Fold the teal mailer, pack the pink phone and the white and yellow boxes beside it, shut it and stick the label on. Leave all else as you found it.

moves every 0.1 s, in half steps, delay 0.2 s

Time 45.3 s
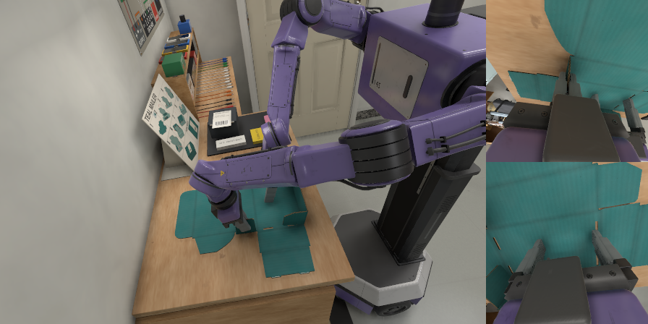C542 R494659386479598498491500600094e531546440 L478653348524597502493500600007e539571322

L496504498500500500500
L499500498498500511500
L503498498497500524500
L508494497497500536500
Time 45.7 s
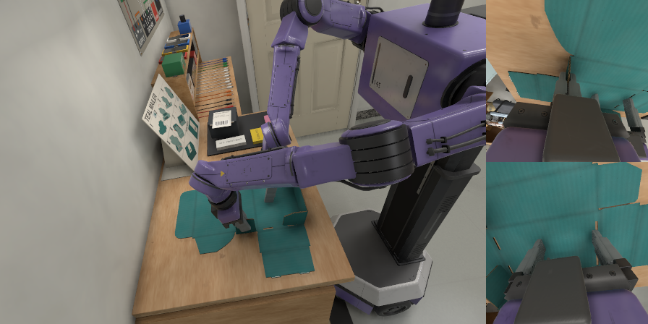C542 R494659386479598498491500600094e531546440 L478653348520598501493500600007e539570321

L512492499498500540500
L514492500498500540500e545450441
L517492500498500540500e544458447
L520494501498500540500e542462455
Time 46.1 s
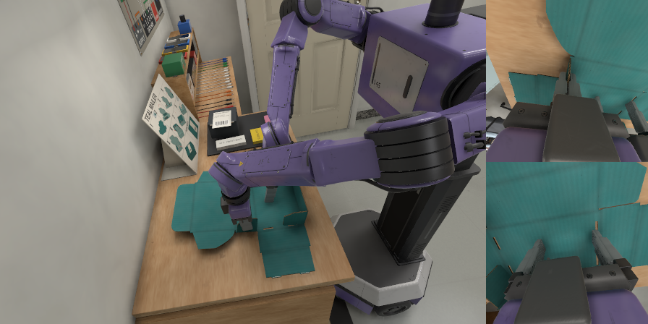C542 R494659386479598498491500600094e530546441 L479652348497600499493501600007e546560310

L520496501498502540500e540462463
L521498503498502540500e536468471
L524500503499502537500e531474474
L531504506
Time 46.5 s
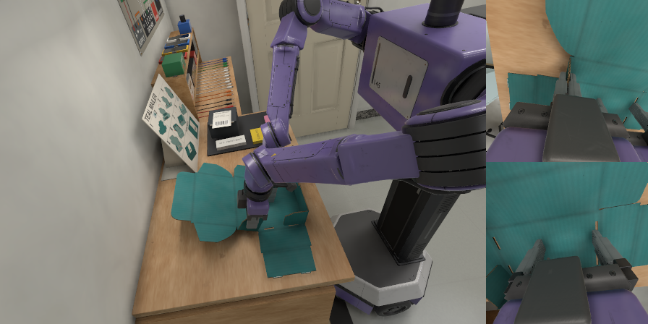C542 R494659386479598498490500599094e530546441 L482650348470595497493501600007e553554304

L538508506
L541516504501502494500
L541520504501502490500
L538526503499502488500
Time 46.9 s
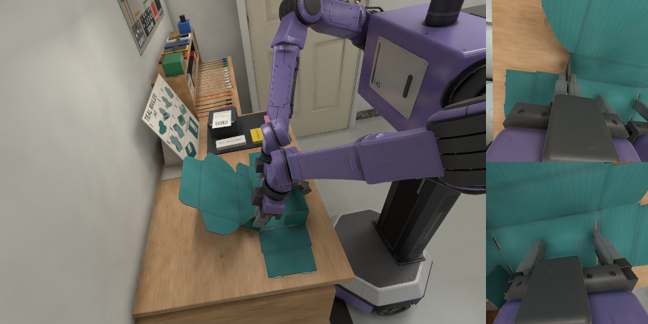C542 R494659386479598498489500599094e530546441 L487651349459591497493500600007e556551301

L536532503499502488500
L530540502499502488500
L523544499501500490500
L512540497
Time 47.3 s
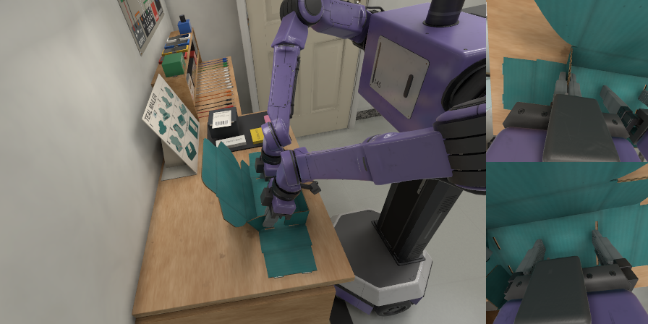C542 R494659386479598498489500599094e530546440 L494653349462593498493500600007e557551300

hold
L491526497
L488522496
hold
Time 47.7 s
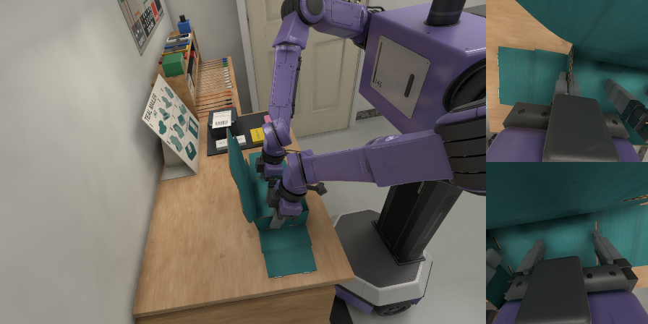C542 R494659386478598498489500599094e530546440 L497656350464593498493500600006e557552300

L487522495501500494500
L489526495502500492500
L491532494502500489500
L494540494500500486500e486522505
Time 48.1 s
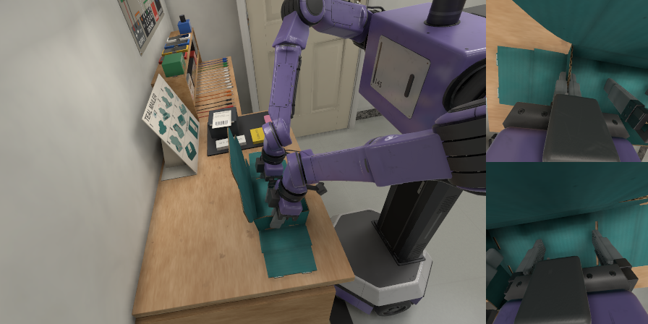C542 R494659386478597498490500599094e530546440 L497656350464593498493500600006e556552300

L493544493500500486500
L491542494500500486500
L490542492
hold
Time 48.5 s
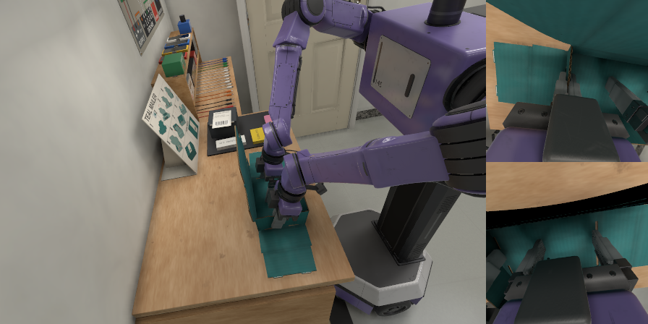C542 R494659386477597498490500599094e531547440 L498657350469595498494500600007e556553300

hold
hold
hold
hold
R498490501 L488536489
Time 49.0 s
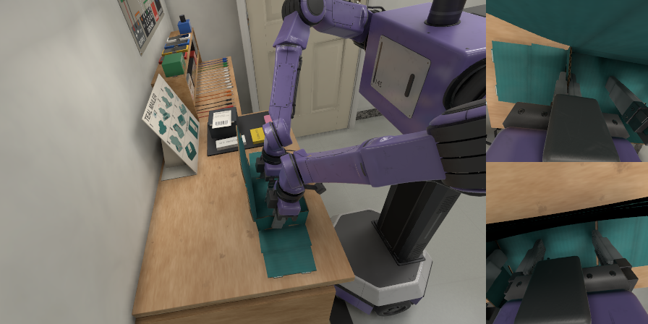C542 R494659386477597498490500599094e531547440 L499657351471596498494500600006e555553301

R501450504504504495500e507466524 L488532489
R508410512502504489500e510444554
R526392524500504483460e509438574
R553408539500502478460 L488530493
R575432551502500477460
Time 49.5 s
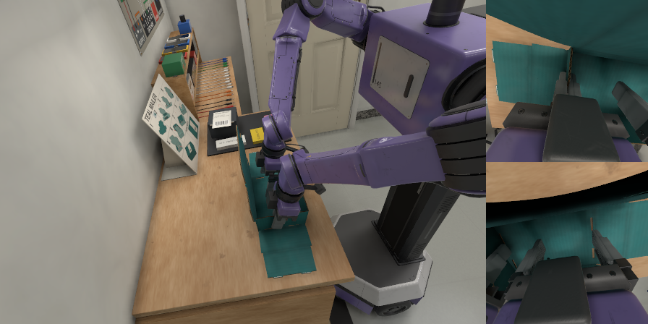C542 R496649388481598499492499600094e532539448 L498657350471596498494500600006e556553301

R593464560503500479460
R601490564502500482460e527456559
R603516563502500484471e521468546
R595538559503500486486e513482527
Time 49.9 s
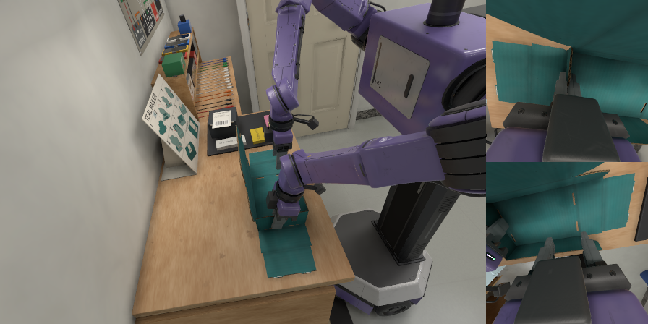C542 R511637398492600499492500600024e537528460 L498657350472596498494500600006e555553301

R564574541e495506489
R530598523
R493584519
R467548527501500497500
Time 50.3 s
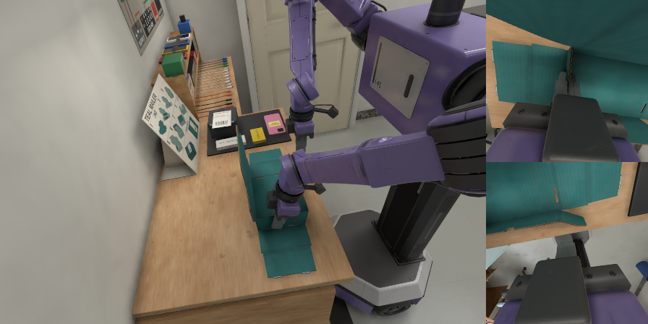C542 R527645408498600500492500600000e537528460 L498657350472596498494500600006e555553301

R444516535
R429506534
R419504516e475528538
R416504494
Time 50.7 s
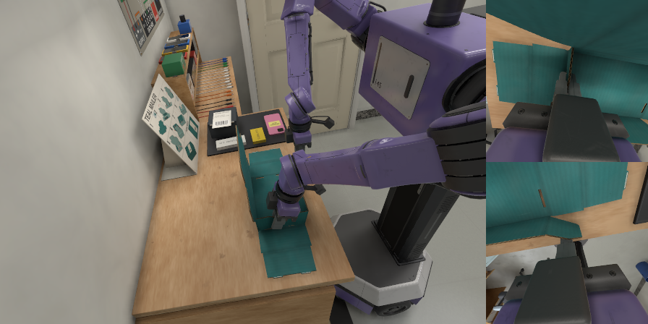C542 R523653413499600500492500600000e534532462 L498657350471596498494500600006e556553301

R423504465
R436506444
R455508434
R472510434
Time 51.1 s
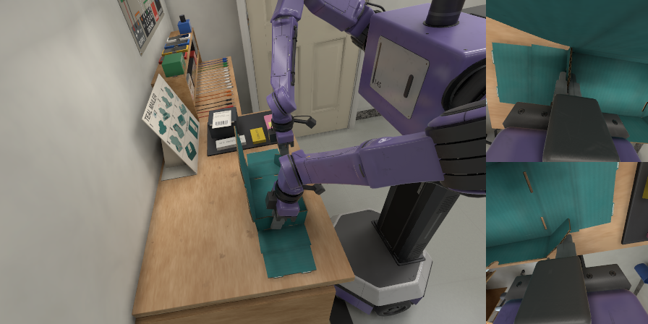C542 R510652411499600500492500600000e530537464 L498657350471596498494500600007e555553301

R489512437e492522460
R507512435
R522512432
R534510443
